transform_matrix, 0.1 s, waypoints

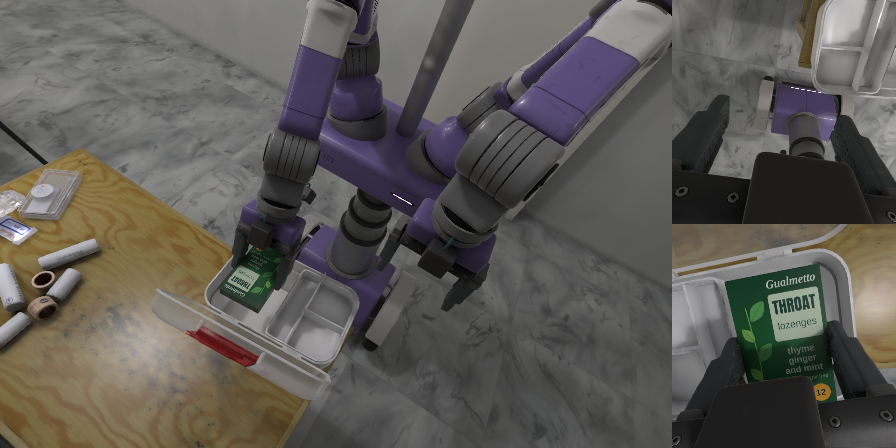R 516 -43 159, 34 4 -94, 11 -99 0, 75. L 461 189 297, 0 0 -100, 0 -100 0, 94. Camera 776 149 695, -62 -20 -76, -50 84 20
right matrix: 0.935 0.114 0.337 0.516 0.107 -0.993 0.040 -0.043 0.339 -0.001 -0.941 0.159; gripper: 0.075
left matrix: 1.000 -0.001 0.001 0.461 -0.001 -1.000 -0.002 0.189 0.001 0.002 -1.000 0.297; gripper: 0.094

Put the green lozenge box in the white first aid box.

right matrix: 0.935 0.115 0.336 0.516 0.107 -0.993 0.041 -0.043 0.339 -0.002 -0.941 0.133; gripper: 0.072
